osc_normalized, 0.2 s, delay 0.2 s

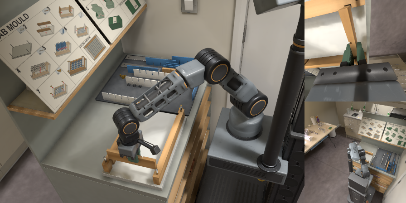R 405 391 120, 0 0 -100, -5 100 0, 12. Base. Camera 18 934 968, 34 -66 -67, -92 -37 -10

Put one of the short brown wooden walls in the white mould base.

[0.000, 0.000, -0.004, 0.000, 0.000, 0.000, 1.00, 0.000, 0.000, 0.000]
